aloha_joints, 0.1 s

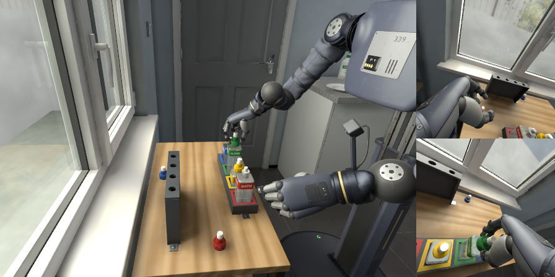R joints 17 27 -40 119 -5 -106 76, 461 -193 160, 0 0 -100, 79 -62 0, 25, tips 6 27 123, 25 65 125, 6 68 125, -10 42 56, -22 42 51. L joints 47 66 -78 113 10 -15 125, 522 165 228, 16 -80 -57, -98 -19 0, 16, tips 15 -25 124, 15 -69 125, 6 -43 74, -10 -40 66, -22 -39 60. Torso joints 778. Camera 776 546 556, -25 -86 -44, -97 26 3
[0.816, 1.150, -1.367, 1.964, 0.169, -0.259, 2.186, 0.16, 0.015, -0.025, 0.124, 0.015, -0.069, 0.125, 0.006, -0.043, 0.074, -0.010, -0.040, 0.066, -0.022, -0.039, 0.060, 0.303, 0.467, -0.698, 2.075, -0.086, -1.856, 1.323, 0.26, 0.006, 0.027, 0.123, 0.025, 0.065, 0.125, 0.006, 0.068, 0.125, -0.010, 0.042, 0.056, -0.022, 0.042, 0.051, 0.778]

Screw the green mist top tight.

[0.816, 1.150, -1.367, 1.966, 0.168, -0.261, 2.186, 0.16, 0.015, -0.025, 0.124, 0.015, -0.068, 0.125, 0.006, -0.043, 0.074, -0.010, -0.040, 0.066, -0.021, -0.039, 0.059, 0.302, 0.457, -0.696, 2.071, -0.098, -1.873, 1.337, 0.10, 0.009, 0.032, 0.122, 0.025, 0.063, 0.124, 0.006, 0.065, 0.124, -0.011, 0.042, 0.057, -0.022, 0.042, 0.051, 0.778]
